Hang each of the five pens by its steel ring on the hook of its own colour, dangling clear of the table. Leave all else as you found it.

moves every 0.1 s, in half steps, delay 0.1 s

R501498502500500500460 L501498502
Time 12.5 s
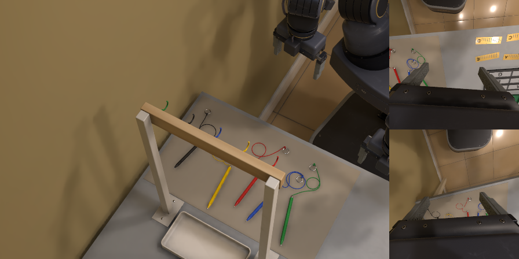C560 R543805470500600500575500434110e567747544 L588817398500600500575500434110e657751435

R498500501500502500460
R494502501498508501460
R484506499497516504460
R475510499495522504460
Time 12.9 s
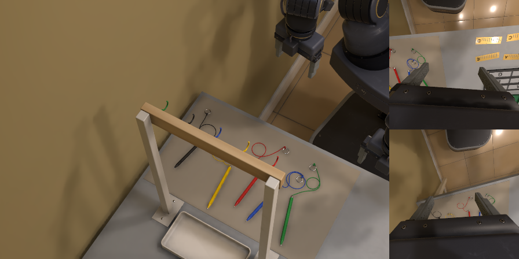C560 R541806469499600499571500430076e567747544 L588816398500600500575500434110e657751435

R466512499495528504460
R462514499496534506473
R462516499496534506500
R462516499495534507500
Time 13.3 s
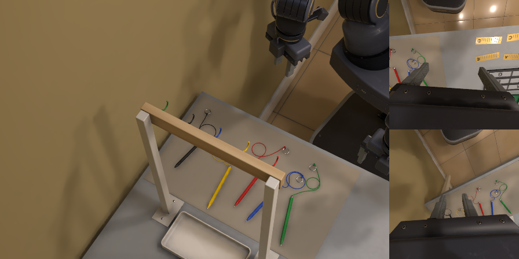C560 R533809469495600497552500415035e565748543 L588817398500600500575500434110e657751435

R462516499495536507500
R462518499497536508500
R462518499497534508500
R462518499497534508500
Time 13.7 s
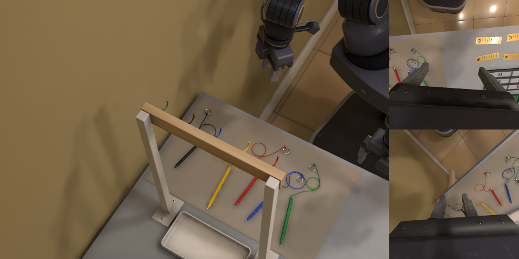C560 R524814468488599497527500404035e564748541 L588816398500600500575500434110e657751435

R464518500499534507500
R464520500499536507500
R466522499500536509500
R466522499500534509500
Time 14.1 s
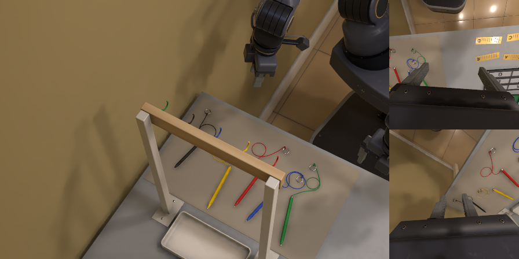C560 R515818468482598500501500400035e561749537 L588816398500600500575500434110e657751435

R466520499500534509500
R467520501500534509500
R467522501502536508500
R469524500502536508500
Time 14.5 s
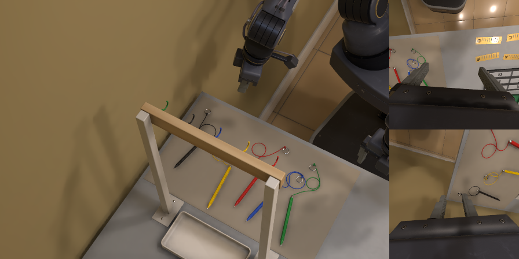C560 R508823468477597506474500403035e558751531 L588816398500600500575500434110e657751435

R468526498502536508500
R469526500502534508500
R470524499504534507500
R470526499504534507500
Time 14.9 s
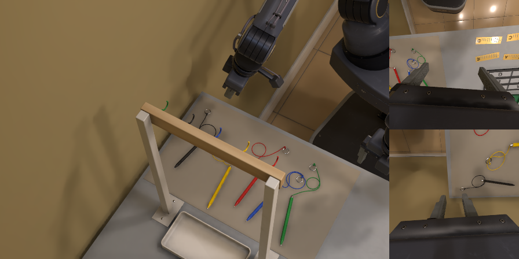C560 R500829467475596515449500414035e555754523 L588816398500600500575500434110e657751435

R470528499504534507500 L503500501
R471528501505534506500
R473528500504536505500
R475528499504534505500
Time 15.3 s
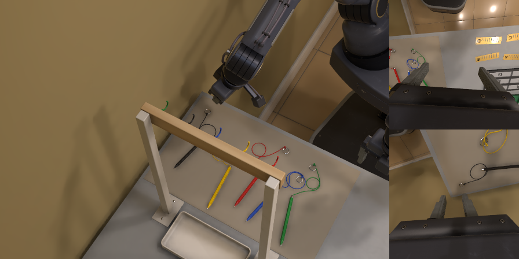C560 R494836467476594525428500431035e551759514 L588817398500600500575500434110e657751435

R473530500505534506500
R475530499505534506500
R479528499506532504500
R482524500505528502500
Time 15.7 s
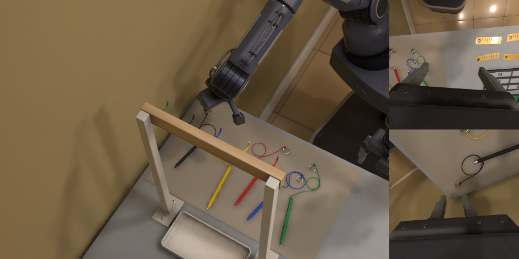C560 R488842466480592534414500449035e548764507 L588817398500600500575500434110e657751435

R487518500504520503500
R493512499504514503500
R498506501
R499502503500502500500
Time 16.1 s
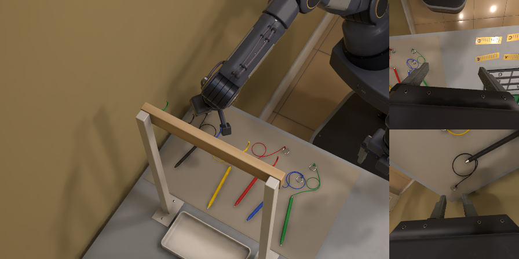C560 R486846466484590540407500462035e545771500 L588817398500600500575500434110e657751435

hold
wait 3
R503498501
R503496501
hold
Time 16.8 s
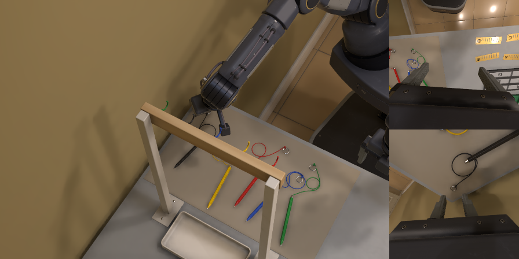C560 R486846466484591539407500462035e544771500 L588817398500600500575500434110e657751435

hold
R503500501500500500491
R504506503
R502512504
R500518504
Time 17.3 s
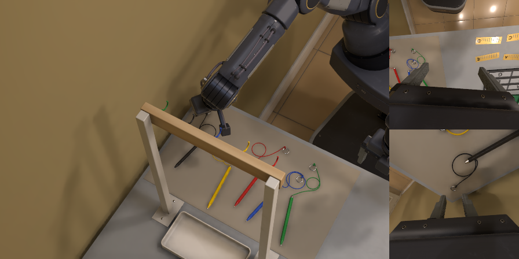C560 R486847466484591539407500462035e544771500 L588817398500600500575500434110e657751435

R499522507e490508503
R499520507e489508505
R498514510
R499508507
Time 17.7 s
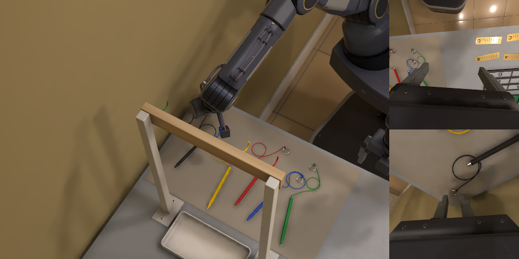C560 R485852467485591539407501462026e543772501 L588817398500600500575500434110e657751435

R500504504
hold
hold
R501498502
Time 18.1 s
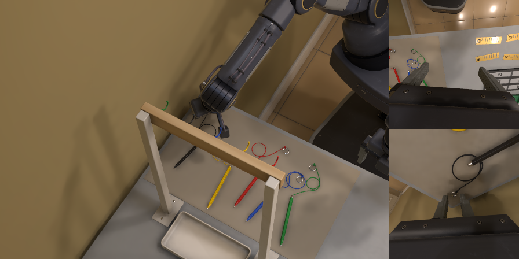C560 R485853468484591539407500462026e542772501 L588817398500600500575500434110e657751435

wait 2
R502502504
R501504506
R500504509
R500504509
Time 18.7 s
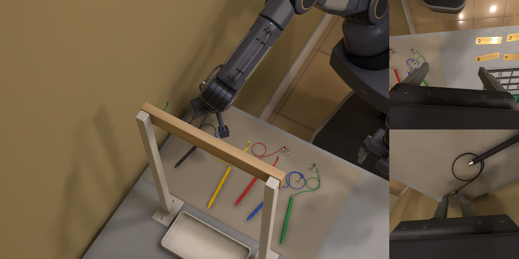C560 R485854469484591539407500462026e542772501 L588817398500600500575500434110e657751435

R499506507
R499506507
R499506507
R501498502
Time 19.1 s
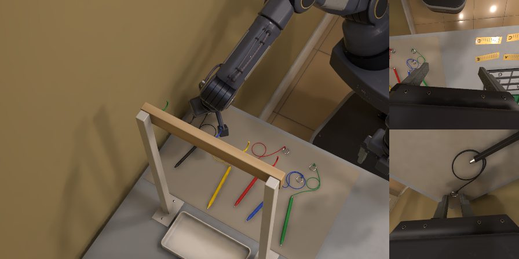C560 R484855470484591539407500462025e542772502 L588817398500600500575500434110e657751435

hold
R502498499
hold
R503498501
hold
R503498501500500500497
R501500502500500500496
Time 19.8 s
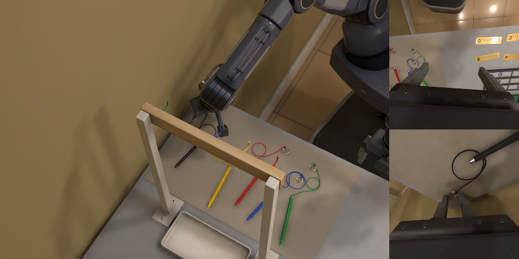C560 R484855470485591539407500462025e542772502 L588817398500600500575500434110e657751435

hold
R501502502
R503502501500500500497
hold
R503502501500500500497
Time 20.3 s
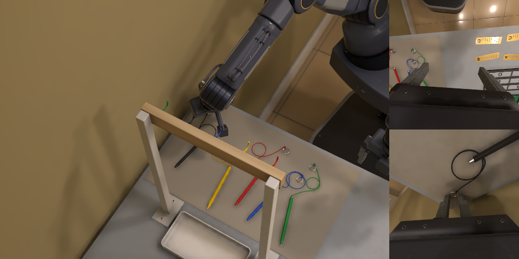C560 R484855470484591539407500462019e542772502 L588817398500600500575500434110e657751435

hold
R503502501500500500497
hold
hold
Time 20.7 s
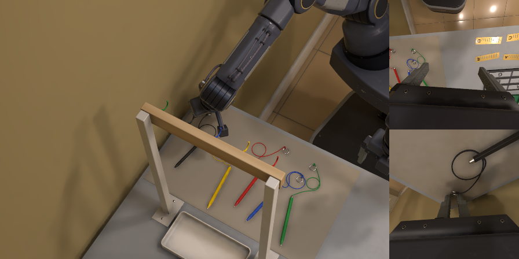C560 R484855470484591539407500462014e542772502 L588817398500600500575500434110e657751435

hold
R503494501500498500520
R504488498500494500500
R504484498498484501500
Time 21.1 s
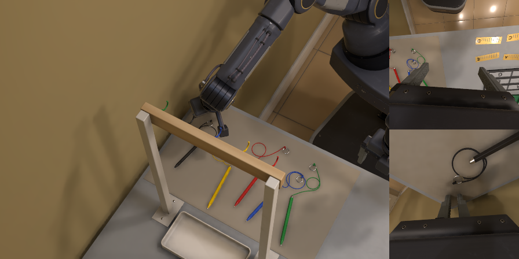C560 R484854470484590539408500461014e543771502 L588817398500600500575500434110e657751435

R502488499498474501500
R499490498500468500500
R501490497500464500500
R503488496500462500500
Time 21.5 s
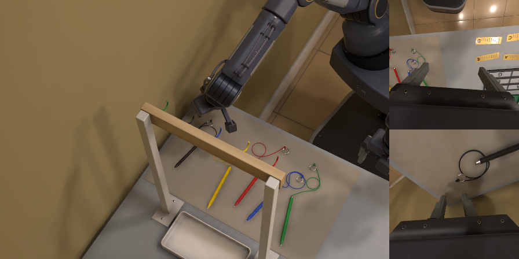C560 R484852469476591535418500443034e545767506 L588817398500600500575500434110e657751435

R503488496500462500500
R502490495500462500500
R502490495500462500500
R504492494500462500500
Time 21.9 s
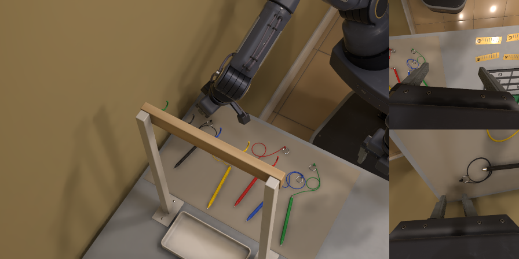C560 R485850468467591526438500422034e547763511 L588817398500600500575500434110e657751435

R504490494500462500500
R504490494500462500500
R504492494500462500500
R505492491500462500500
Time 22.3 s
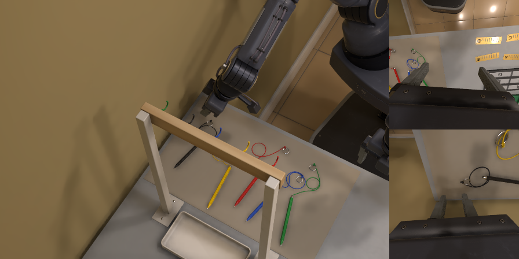C560 R485848466461591517460500409034e548761515 L588817398500600500575500434110e657751435

R505492491500462500500
R505492491498464501500
R505494491498462501500
R505494491500462500500
